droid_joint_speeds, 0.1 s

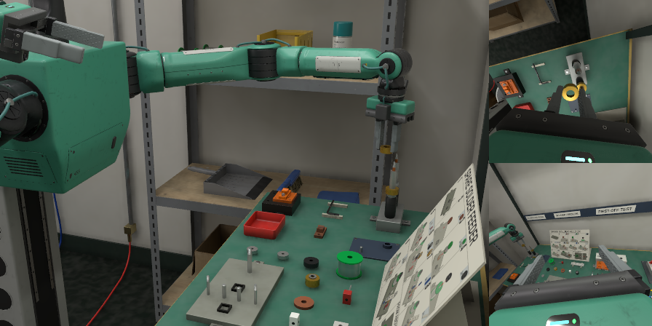R joints 32 69 40 138 -88 90 30, 384 -382 530, 91 31 -28, 31 -95 -3, 110. L joints 94 32 -90 52 -89 94 84, 777 333 207, 0 1 -100, 90 -45 0, 31. Torso joints 611. Base. Camera 819 -1051 622, -28 90 -33, 96 29 0

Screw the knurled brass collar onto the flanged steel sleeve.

[0.01, 0.01, 0.00, 0.01, 0.01, 0.00, 0.01, 0.00, -0.02, -0.11, -0.03, -0.33, -0.07, -0.07, -0.35, 1.00, 0.000, 0.000, 0.000, 0.00]
